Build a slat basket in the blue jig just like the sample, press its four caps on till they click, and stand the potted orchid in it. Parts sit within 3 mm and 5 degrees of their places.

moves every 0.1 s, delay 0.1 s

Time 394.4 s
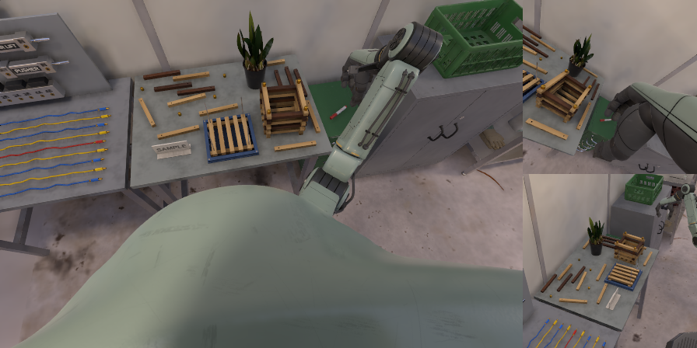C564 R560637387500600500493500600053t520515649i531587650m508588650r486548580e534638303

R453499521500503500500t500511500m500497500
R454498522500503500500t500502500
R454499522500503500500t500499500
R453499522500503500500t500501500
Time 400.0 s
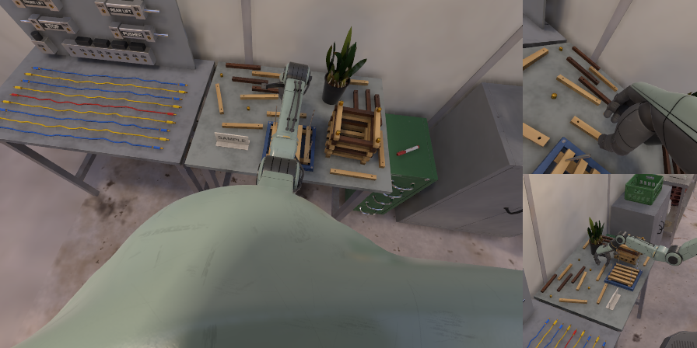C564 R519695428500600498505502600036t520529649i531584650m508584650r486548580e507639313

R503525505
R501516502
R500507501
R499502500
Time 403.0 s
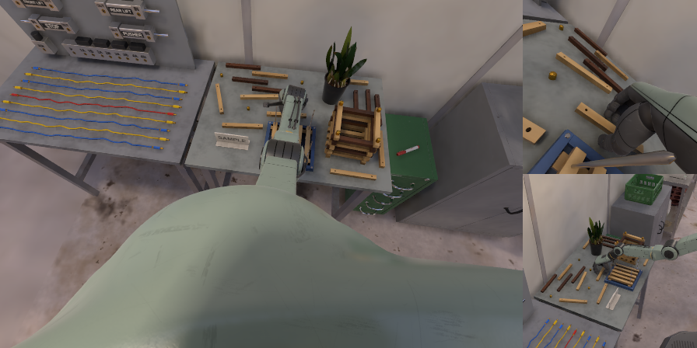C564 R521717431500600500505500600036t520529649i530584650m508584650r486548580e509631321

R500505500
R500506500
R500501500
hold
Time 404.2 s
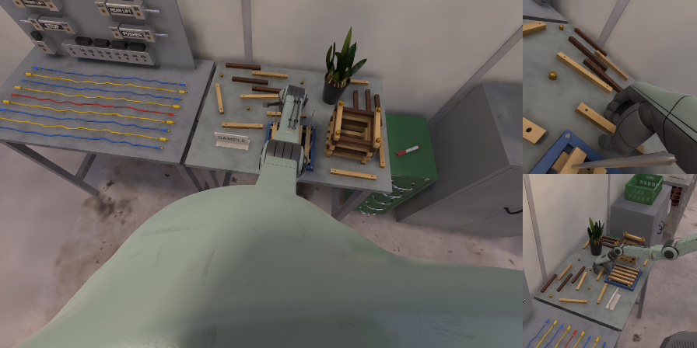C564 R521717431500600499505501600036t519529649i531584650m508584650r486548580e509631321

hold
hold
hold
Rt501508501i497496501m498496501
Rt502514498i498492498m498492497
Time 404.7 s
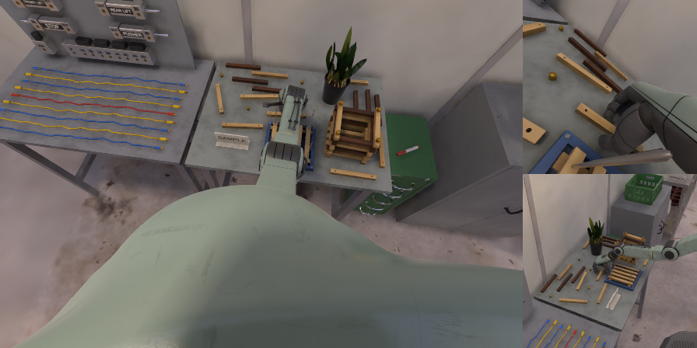C564 R521717431500600500505500600036t519529649i530584650m508584650r486548580e509632320

Rt502515498i499492498m498492497
Rt502517496i500492498m499492497
R500500500t502514497i500492498m499492497
Rt502516495
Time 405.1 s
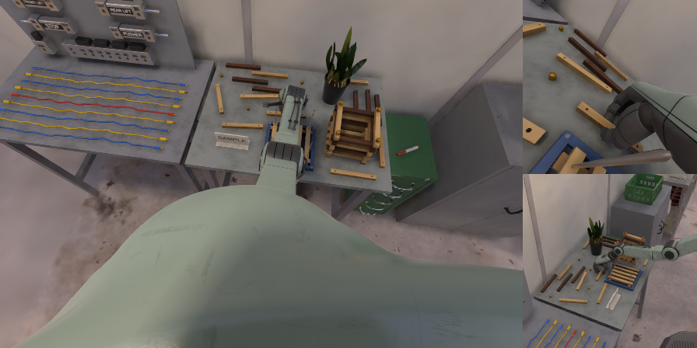C564 R521717431500600500505500600014t521543648i529576649m506576648r486548580e509632320

Rt501516495m499492496
Rt500517494
hold
Rm501493497
hold
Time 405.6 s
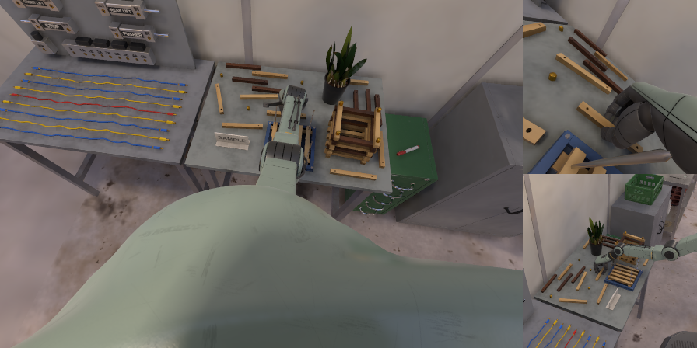C564 R521717431500600500505500600012t521544648i529576649m504575647r486548580e509632320

hold
R500486500
R500471500
R500458500
R500452499
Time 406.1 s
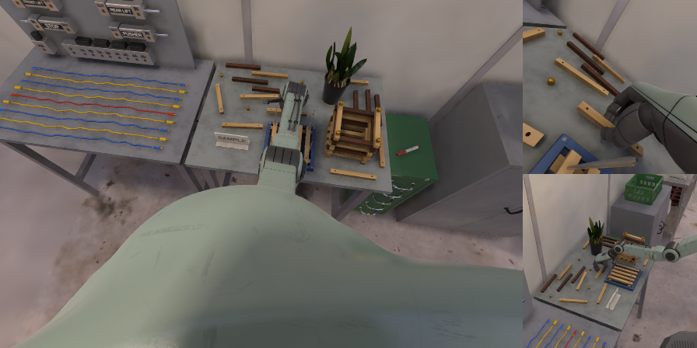C564 R521710431500600501505499600012t521544648i529576649m504575647r486548580e508635317

R500449499
R500448499
R500449493
R500453484
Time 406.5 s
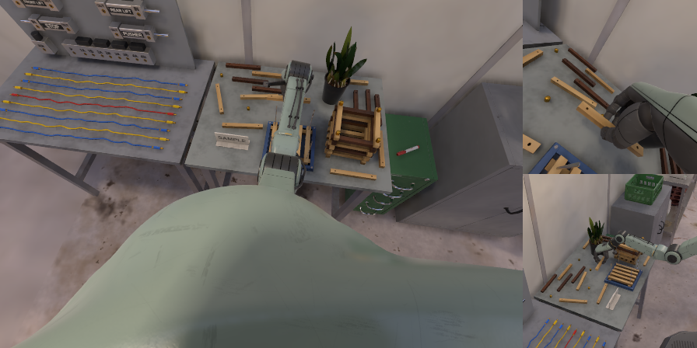C564 R521691431500600501505499600012t521544648i529576649m504575647r486548580e508637315

R499465472498501501500
R499477462
R499488455497500501500
R499496451
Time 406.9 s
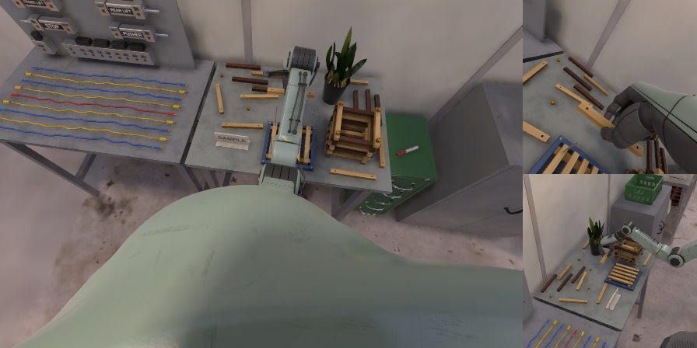C564 R520674421500600501506499600012t521544648i529576649m504575647r486548580e508643308

R499501449497500501500
R498503448
R498502448497501500500
R499502448
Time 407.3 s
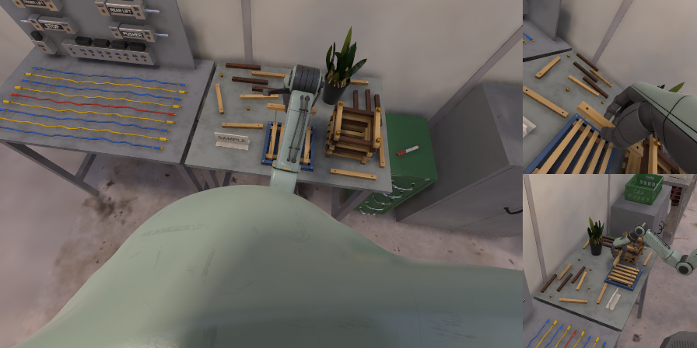C564 R520672397499600499506501600012t521544648i529576649m504575647r486548580e506653293

R499502453497500501500
R499502460
R500501470
R500501480498500500500
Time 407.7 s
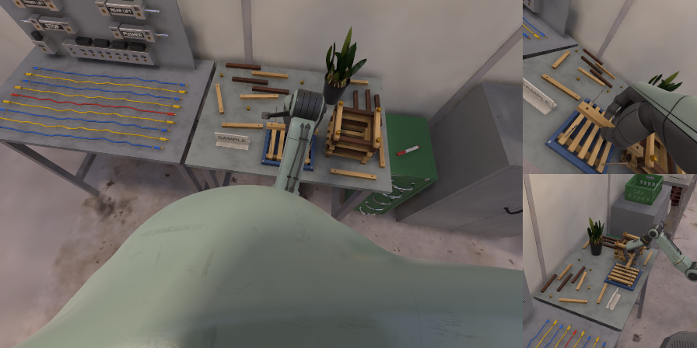C564 R520672377499600497507503600012t521544648i529576649m504575647r486548580e504660278

R499501489
hold
hold
hold
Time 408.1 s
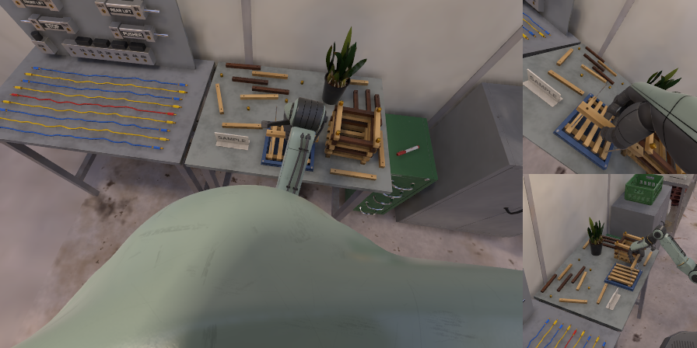C564 R520673371499600496507504600012t521544648i529576649m504575647r486548580e503661274

hold
hold
hold
R501505500502500500500
R501510500503500500500
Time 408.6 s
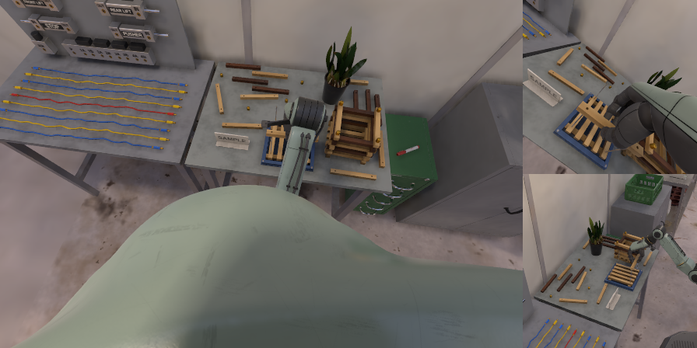C564 R520673371499600496507504600012t521544648i529576649m504575647r486548580e503661274

R501511500503500500500
R500509500
R500507500
R500507500
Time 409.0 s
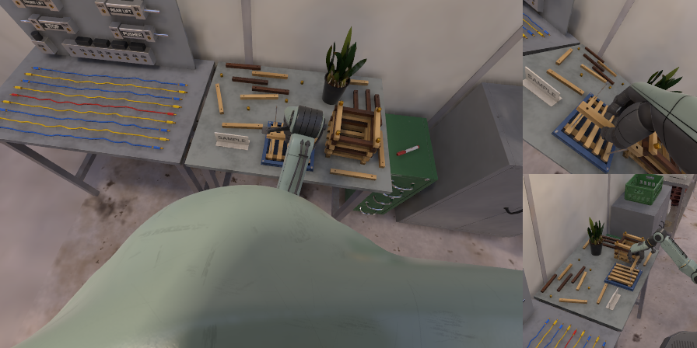C564 R520677371498600499507501600012t521544648i529576649m504575647r486548580e502662270

R500505500
hold
hold
R499494500
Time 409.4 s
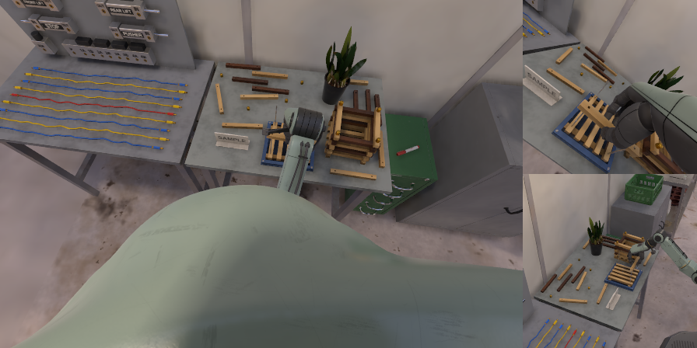C564 R520678371498600499507501600012t521544648i529576649m504575647r486548580e502662270

R499487500
R500485501
R500488500
hold
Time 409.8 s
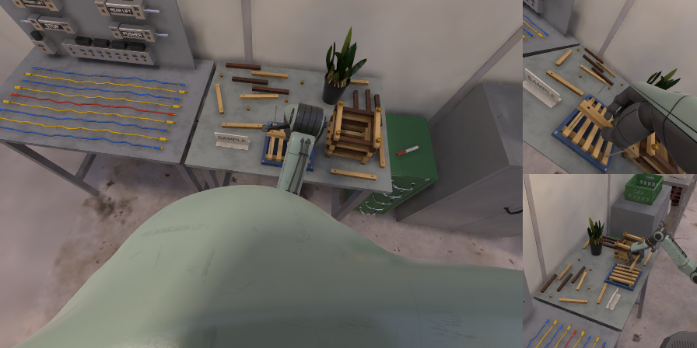C564 R520675371499600499507501600012t521544648i529577649m504574646r486548580e503662271

R500498500
hold
hold
hold
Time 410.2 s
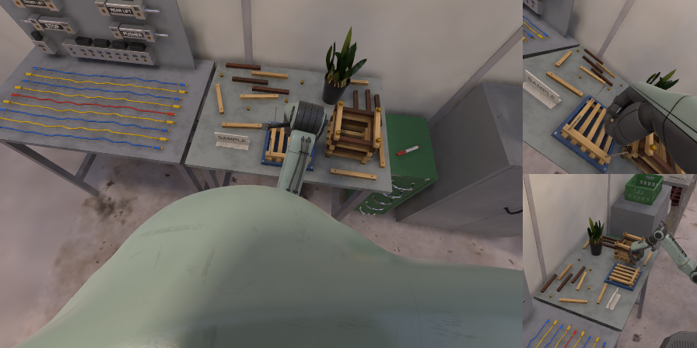C564 R520673371499600499507501600000t521557643i529571647m505568644r486548580e503662272

hold
Rt499478506i502506503m502509506
R500499500t499474506i502510503m502513506
Rt499474504i502512502m503515504
R500498500t499486501m502509501
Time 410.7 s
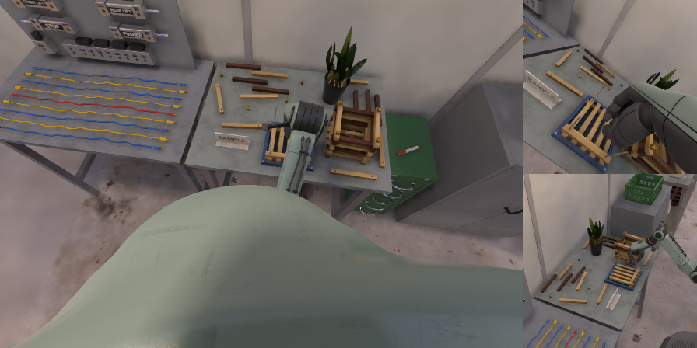C564 R520673371499600499507501600005t520549646i529574649m506572647r486548580e503662272

hold
R500499500
hold
hold
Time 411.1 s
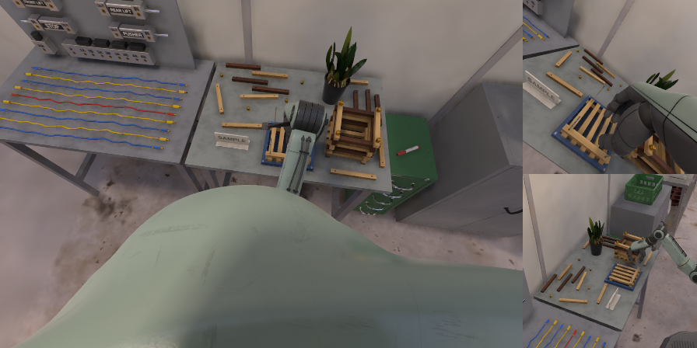C564 R520672372499600499507501600036t519529649i531584650m508584650r486548580e503661273

R488500508500499500500
R476500516500497500500
R466500523500495500500
R460500527500495500500
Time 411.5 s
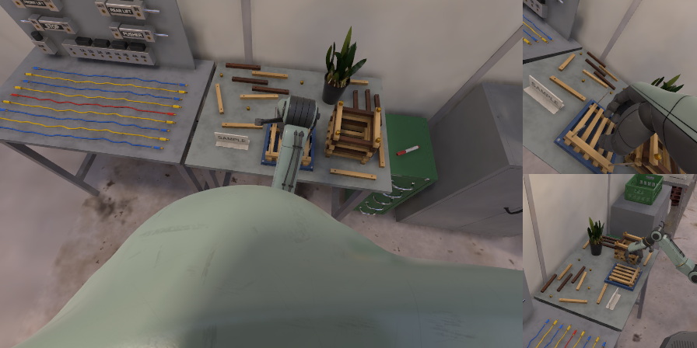C564 R513672376499600499504501600036t519528649i531584650m508584650r486548580e502661275

R457500528501495500500
R457500529501495500500
R458500529501495500500
R457499528501494500500
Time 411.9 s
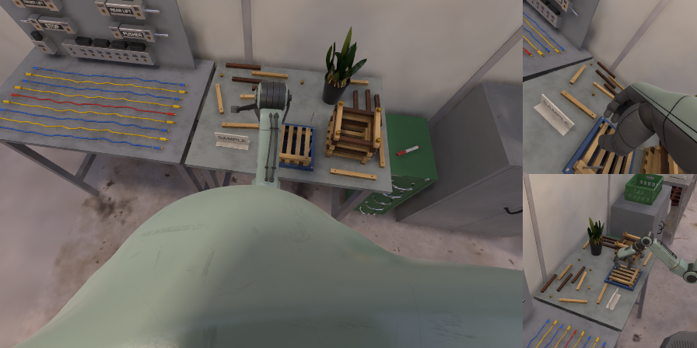C564 R494672389499600499496501600036t519528649i531584650m508584650r486548580e498658284

R457500528501494500500
R458500529501495500500
R458500529501495500500
R458499529501495500500
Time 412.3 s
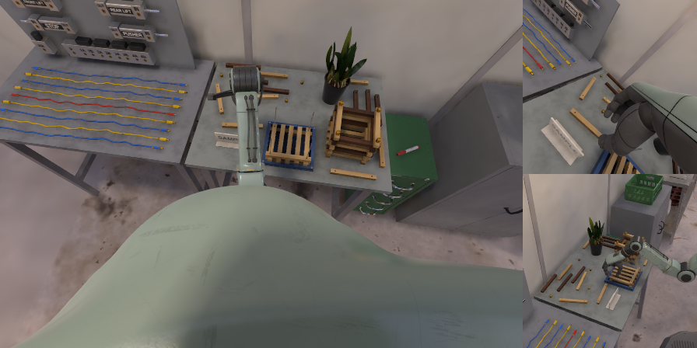C564 R475672401500600499488501599036t519528649i531584650m508584650r486548580e492653294

R458499529501495501500
R459500527502495501500
R466500522502495500500
R475500517501497500500
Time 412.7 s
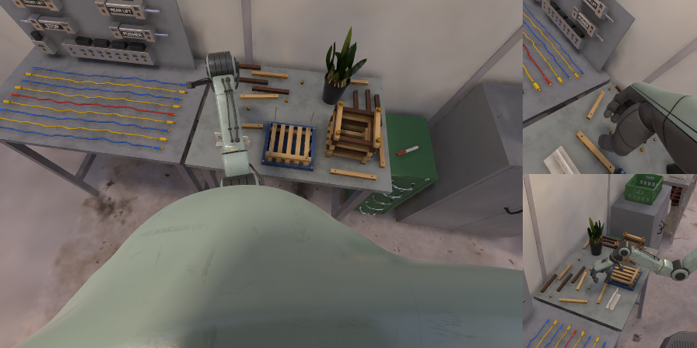C564 R457673413500600499480501598036t519528649i531584650m508584650r486548580e484646305

R487499509
R497499503501499501500
hold
hold
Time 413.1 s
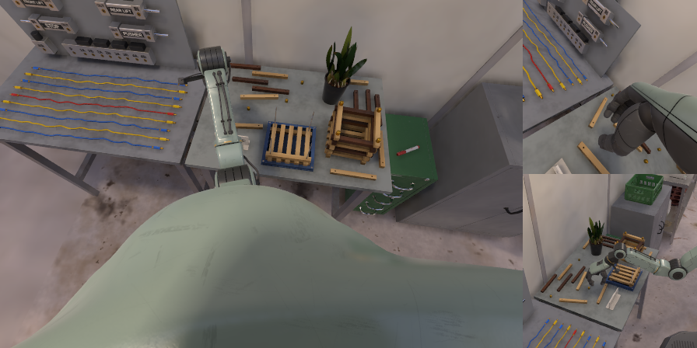C564 R452672416500600500478501597036t519528649i531584650m508584650r486548580e481642309

hold
hold
B502500498
B510500493
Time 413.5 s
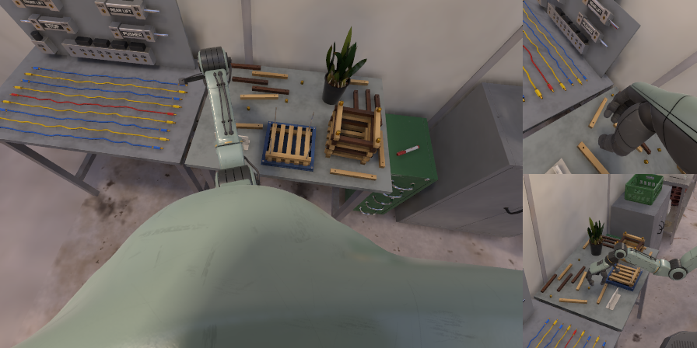C564 R452672416500600500478500597036t519528649i531584650m508584650r486548580e481643308

B520500486
B530499478
R501504504 B539499471
B546499467
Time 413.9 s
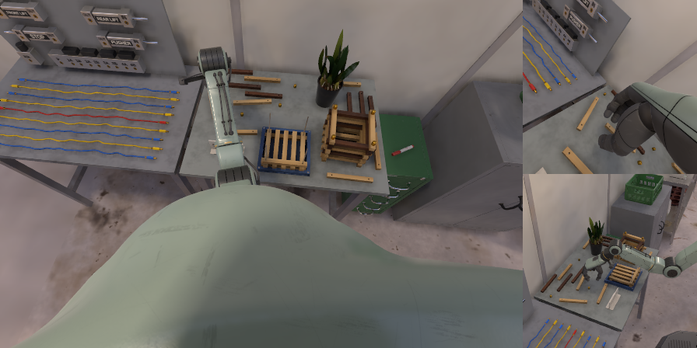C564 R452672417500600500478500597036t519528649i531584650m508584650r486548580e481643307

B552498464
R501499500500501500500 B556498459
B558498459
B558498459
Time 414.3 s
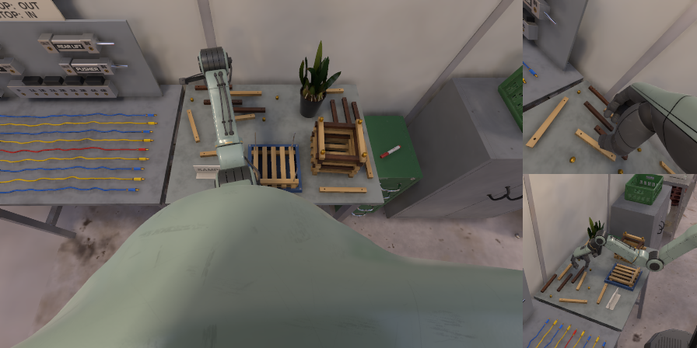C564 R453672417500600500478500598036t519528649i531584650m508584650r486548580e481643305

B555498460
B551498463
B546498467
B539499472
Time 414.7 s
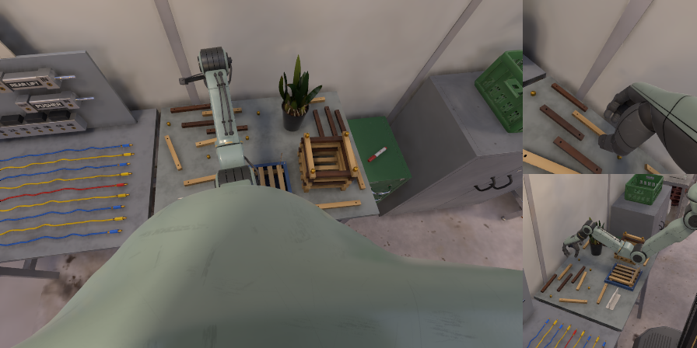C564 R453673416500600500478500598036t519528649i531584650m508584650r486548580e481643305

B530499480
R499499498 B521499486
B510500493
R499498497
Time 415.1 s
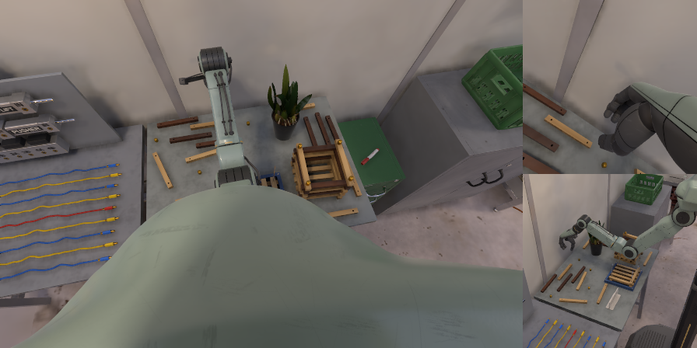C564 R453673416500600500478500598036t519528649i531584650m508584650r486548580e481643307

hold
hold
hold
hold
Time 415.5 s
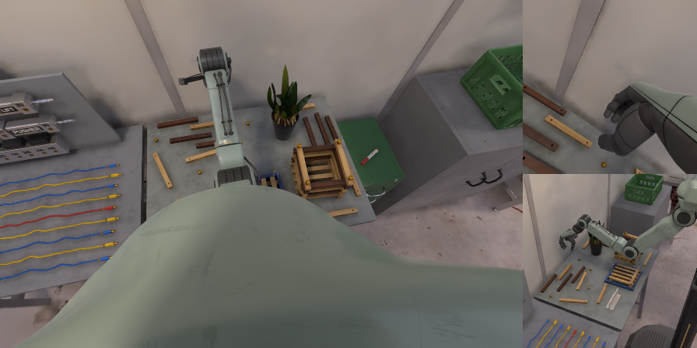C564 R452672417500600500478500598036t519528649i531584650m508584650r486548580e481643309

hold
hold
R501514498
R502532498
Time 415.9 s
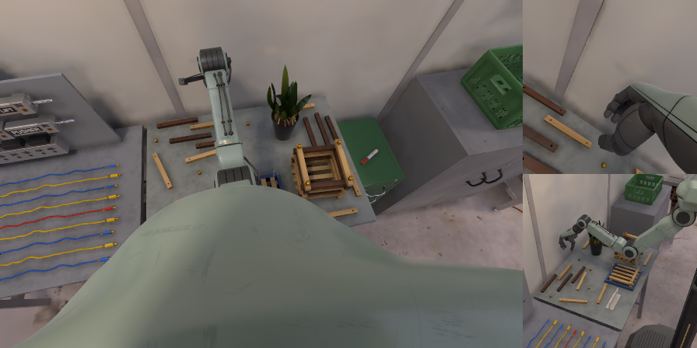C564 R452673416500600500478500598036t519528649i531584650m508584650r486548580e481643308

R503546497
R504551497
R504549497
R503542496
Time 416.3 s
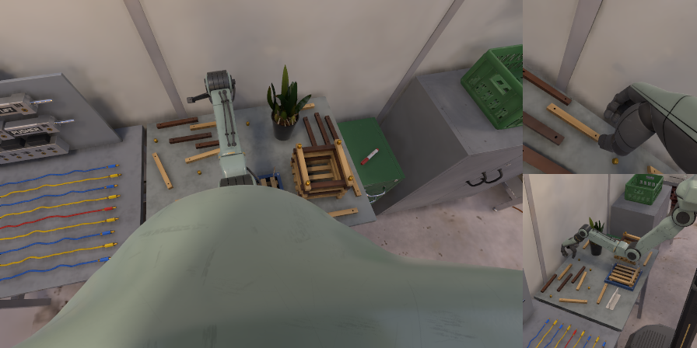C564 R454693415500600499478501598036t519528649i531584650m508584650r486548580e482646304

R501531497
R500521499
R500510500
R500503500
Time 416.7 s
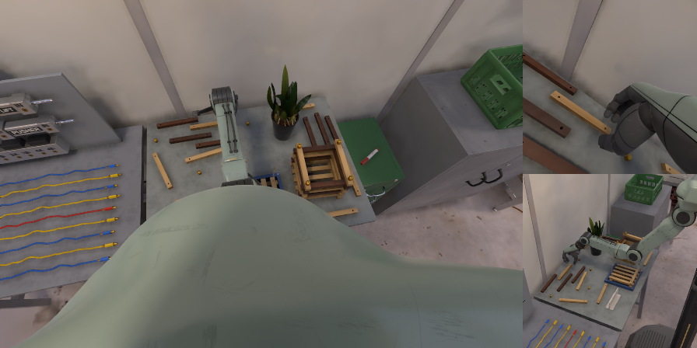C564 R454705414500600500478500598036t519528649i531584650m508584650r486548580e483648302

hold
hold
hold
Rt501509500i498501500m498501500
Rt501511499
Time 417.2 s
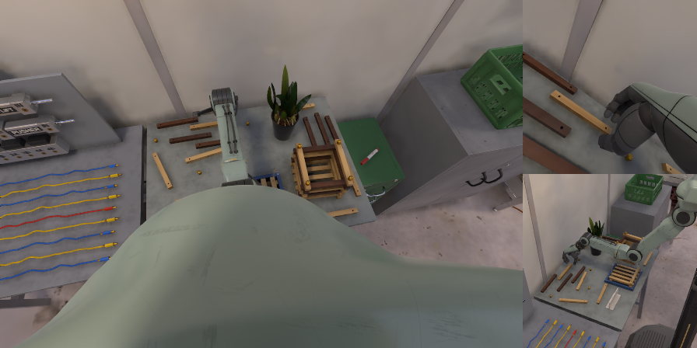C564 R454706414500600500478500598036t519528649i531584650m508584650r486548580e483648302

Rt501512499i498501500m498501500
Rt501512498i498501500
Rt502512498m499500500
Rt502512498
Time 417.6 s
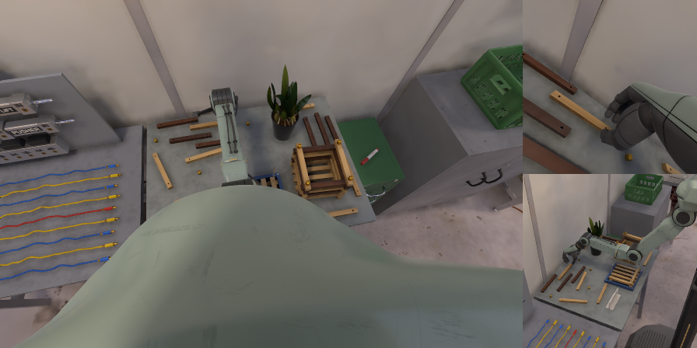C564 R454706414500600500478500598026t520540648i529585650m506585650r486548580e483648302

Rt502511498
Rt502511497
hold
hold
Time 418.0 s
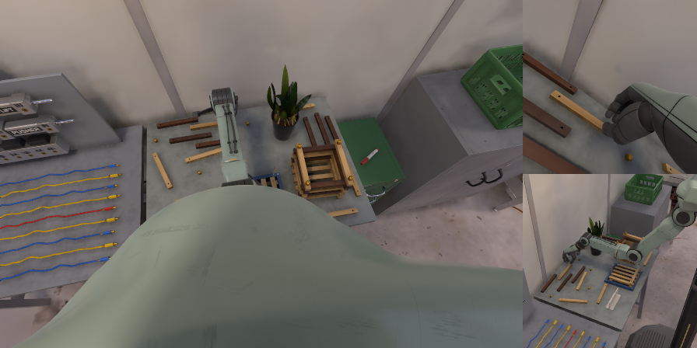C564 R454706414500600500478500598011t523555645i527585650m505585650r486548580e483648302

R504509497
R507517494
R505519495
R503514499
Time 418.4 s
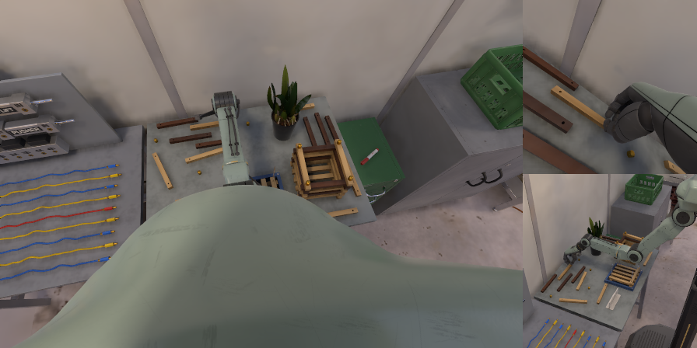C564 R456710413500600500479500598006t524560643i527585650m505585650r486548580e484649300

R510509501
R518502504
R522501504
R523501504i499501501
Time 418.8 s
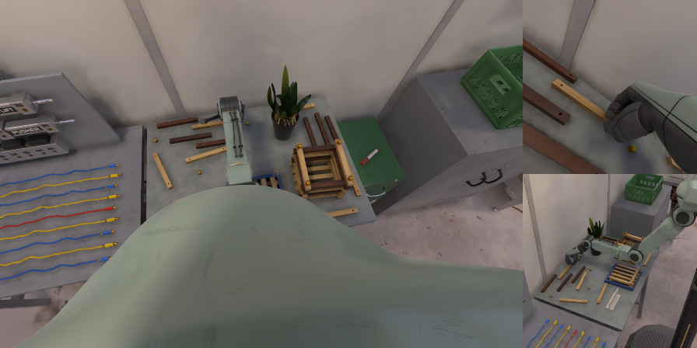C564 R459713413500600500478500598006t524560643i528585650m505585650r486548580e486649301

R524501505
R523501505i499500501
R523502504
R523502504i500500499
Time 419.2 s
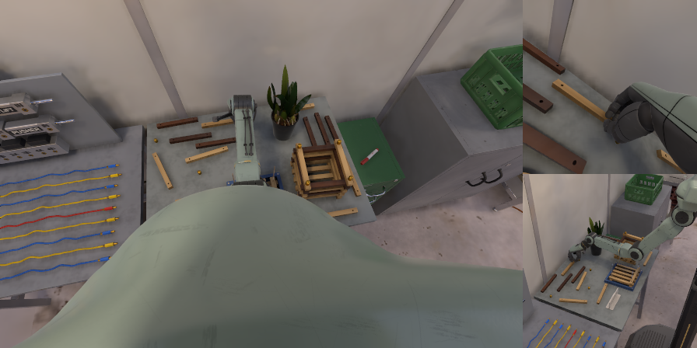C564 R470713416500600500478499598006t524560643i527585651m505585650r486548580e490648302

R524502505i500501499
R523502505i501503499
R522501505
R520500504m500501500
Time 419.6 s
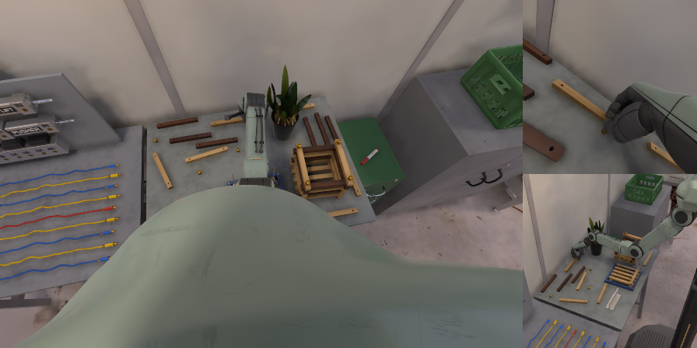C564 R480713418500600500478500598006t524560643i527585649m505585650r486548580e494647304

R512498502i501501501
R504495501i500497501
R500486500
R499480500i499498500
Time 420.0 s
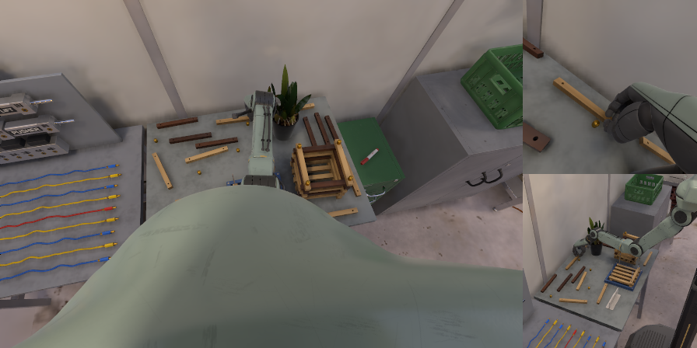C564 R486712419500600500478500598007t524560643i528587650m505586650r486548580e496647305

R499485500
hold
Rm500499500
hold
